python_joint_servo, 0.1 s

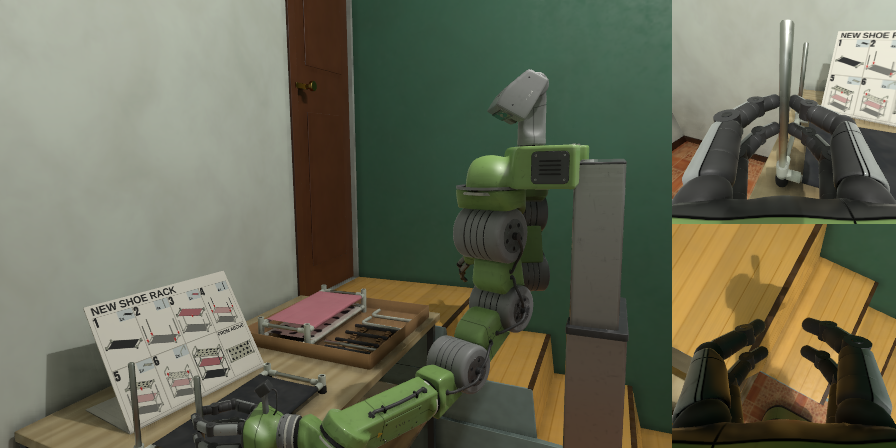R joints 62 -13 67 69 146 107 -124, 331 -671 894, 26 -49 -83, -88 -47 0, 40, tips 18 -28 147, 18 28 147, -18 28 147, -18 -28 147. L joints 68 -15 61 44 106 -61 17, 479 642 912, 96 27 -1, 27 -96 1, 7, tips 18 12 146, 18 -11 146, -18 -11 146, -18 11 146. Torso joints 619. Base. Camera -138 1233 1373, 49 -86 -14, -87 -49 -3
right.servo_j([1.086, -0.234, 1.166, 1.198, 2.553, 1.863, -2.171])
right.gripper.move(0.040)
right.move_thumb(0.018, -0.028, 0.147)
right.move_index(0.018, 0.028, 0.147)
right.move_middle(-0.018, 0.028, 0.147)
right.move_ring(-0.018, -0.028, 0.147)
left.servo_j([1.179, -0.258, 1.060, 0.763, 1.853, -1.063, 0.293])
left.gripper.move(0.007)
left.move_thumb(0.018, 0.012, 0.146)
left.move_index(0.018, -0.011, 0.146)
left.move_middle(-0.018, -0.011, 0.146)
left.move_ring(-0.018, 0.011, 0.146)
torso.move(0.619)
base.move(0.000, 0.000, 0.000)

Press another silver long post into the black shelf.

right.gripper.move(0.041)
left.servo_j([1.178, -0.261, 1.062, 0.766, 1.851, -1.062, 0.294])
left.gripper.move(0.000)
left.move_thumb(0.018, 0.003, 0.143)
left.move_index(0.018, 0.001, 0.141)
left.move_middle(-0.018, 0.000, 0.141)
left.move_ring(-0.018, -0.001, 0.140)
